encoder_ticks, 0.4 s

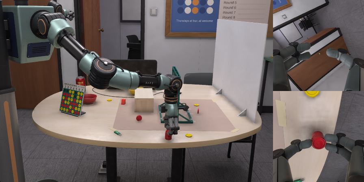R joints 5 56 66 57 -81 103, 396 -636 31, 0 0 -100, -55 -84 0, 25, tips 0 -22 129, 12 19 130, -12 21 131. L joints 40 33 118 1 -100 -1, 603 461 488, 76 50 -42, -57 19 -80, 32, tips 0 25 130, 12 -24 131, -12 -24 131. Torso joints 698. Base. Camera -554 -1341 570, 69 67 -28, 70 -72 0
2099,2689,2795,2697,1125,3217,25,0,-22,129,12,19,130,-12,21,131,2502,2420,3396,2055,908,2034,32,0,25,130,12,-24,131,-12,-24,131,698,0,0,2048

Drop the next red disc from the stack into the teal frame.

2089,2705,2813,2713,1125,3229,8,0,-19,129,12,17,129,-12,18,129,2502,2420,3396,2055,908,2034,32,0,26,129,12,-23,131,-12,-24,131,698,0,0,2048
